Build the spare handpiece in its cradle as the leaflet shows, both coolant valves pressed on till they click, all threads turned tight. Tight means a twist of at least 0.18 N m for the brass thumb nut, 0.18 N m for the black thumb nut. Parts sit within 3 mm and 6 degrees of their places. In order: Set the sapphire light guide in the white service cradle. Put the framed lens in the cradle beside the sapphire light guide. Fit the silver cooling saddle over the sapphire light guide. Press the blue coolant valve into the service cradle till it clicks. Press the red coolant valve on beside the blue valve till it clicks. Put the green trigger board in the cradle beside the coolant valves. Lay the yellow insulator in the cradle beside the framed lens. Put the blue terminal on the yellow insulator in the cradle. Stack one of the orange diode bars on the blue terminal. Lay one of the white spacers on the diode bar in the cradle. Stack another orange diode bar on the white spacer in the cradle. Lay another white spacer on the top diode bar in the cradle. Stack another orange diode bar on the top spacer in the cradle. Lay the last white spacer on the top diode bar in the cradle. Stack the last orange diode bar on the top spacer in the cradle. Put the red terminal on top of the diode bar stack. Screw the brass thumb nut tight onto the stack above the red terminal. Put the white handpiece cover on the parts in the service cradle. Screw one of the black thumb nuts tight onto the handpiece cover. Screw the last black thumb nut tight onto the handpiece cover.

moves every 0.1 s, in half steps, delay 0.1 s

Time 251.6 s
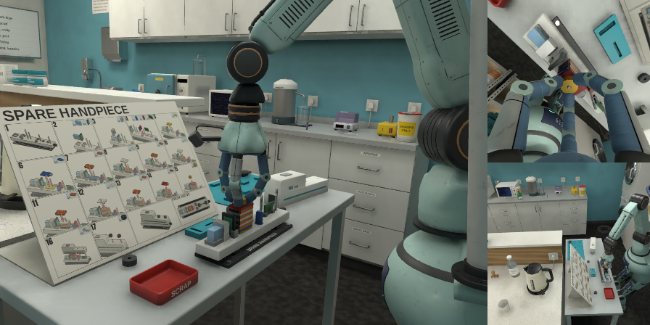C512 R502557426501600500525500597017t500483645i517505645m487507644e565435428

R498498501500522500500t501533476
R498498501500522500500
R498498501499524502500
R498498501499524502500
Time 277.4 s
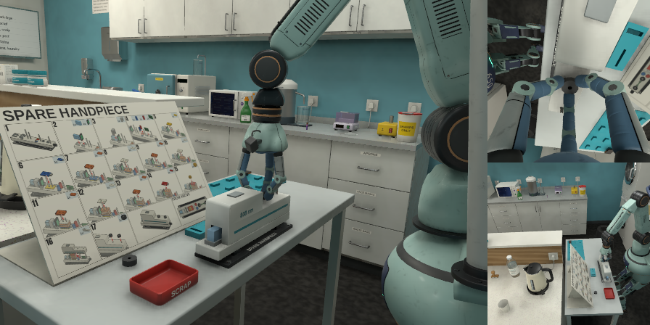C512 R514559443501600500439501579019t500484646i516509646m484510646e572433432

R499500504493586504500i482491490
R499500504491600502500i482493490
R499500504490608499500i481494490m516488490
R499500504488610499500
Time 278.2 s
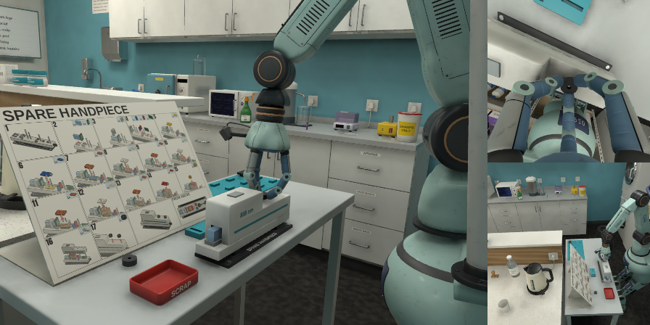C512 R514559444495600492573509568019t500483647i516507645m485508645e573433433

R501498502496596493500t500504498i495499498m505497498
R502498501497570495500t500499500i501500500m500501500
R502496501498512499500t500497500i503501500m498502499
R501494502501452502500t500497500i503502500m498501499
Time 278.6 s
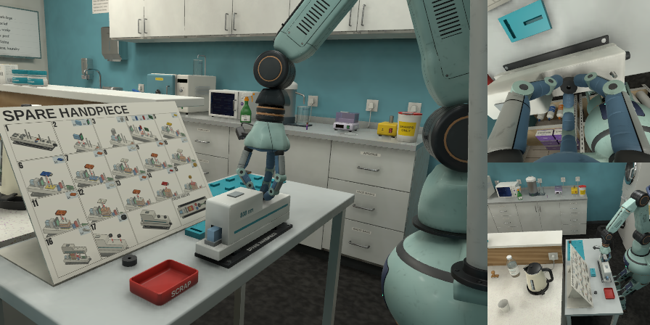C512 R514559444495600492599506515022t500481647i517507645m484509646e573433433

R501492502505414506500
R502494501506396508500i500501500m499501500
R500496500505388510500t500499499
R500498500506386508500t500498500i500501501m499501501
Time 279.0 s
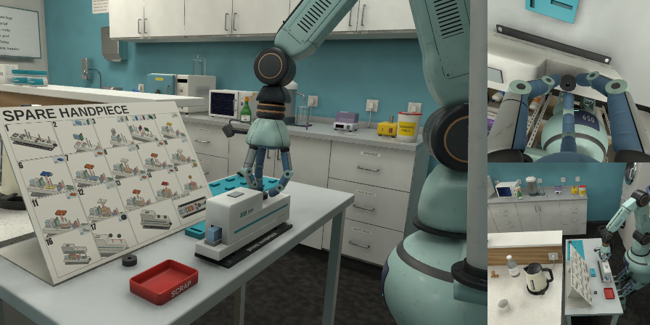C512 R514558444495600492568509572026t500479647i519509645m482510645e574432433

R500500500506390508500i501502501
R500502500505388510500m499501501
R500504500505388510500
R500504500506390508500t500505500i496499501m504498501
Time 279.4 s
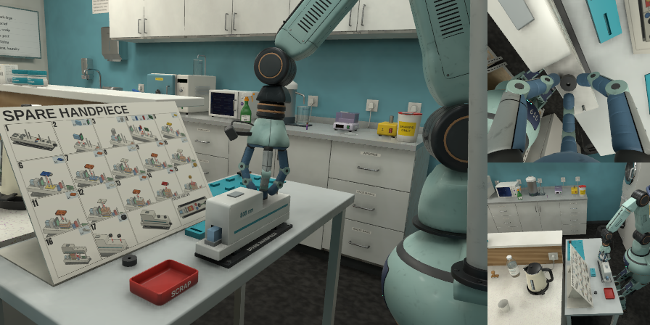C512 R514558444495600492491507599029t500477647i519511646m481511646e575432433

R498506499507402506500m504498500
R499508498505426506500t500505500i496498500m504497500
R499506498499486502500t500503499i497498498m504498498
R500502500497548497500t500508497i491494495m510494495
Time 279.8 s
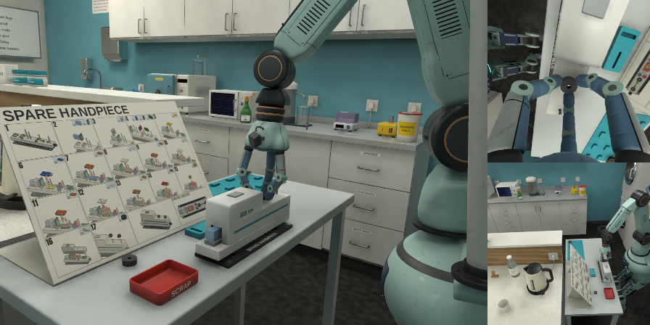C512 R514559444495600492435503576022t500481647i517510647m483510647e574433433

R500500500496588493500t500513494i484490491m517490491
R500500500494604492500t500515492i482490489m518488489
R500500500494612492500
R500500500494612492500i483490490m516488490
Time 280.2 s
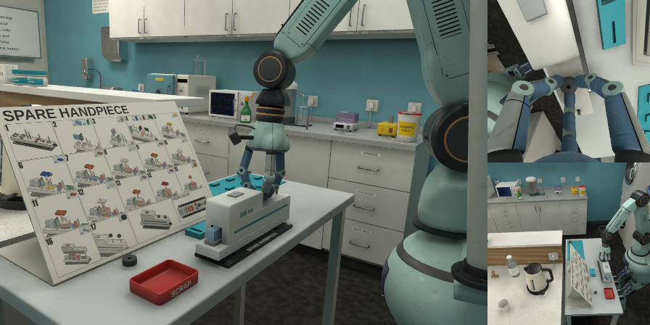C512 R514559444495600492496508600019t500482646i515509646m486510646e573433433

R500498500494612492500
R500498500494612492500i484491491
R498498499494612492500
R498498499494608492500t500511495i488493494m512491493
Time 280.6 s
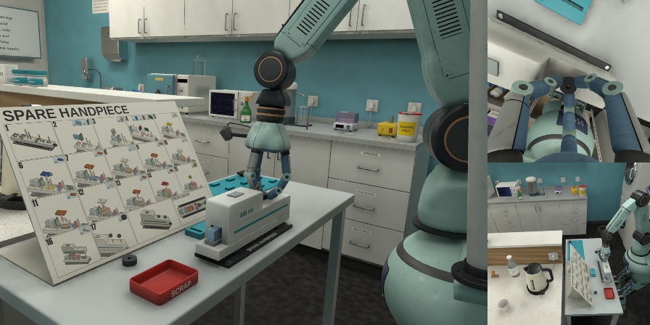C512 R514559444495600492572509569019t500482646i515509645m486509646e573433433

R500498500494598492500t500504499i496497499m504497498
R500498500495576494500t500499500i501500500m499500500
R499496502498514499500t500497500i503501500m498501500
R499494502503452503500t500497499m498501499
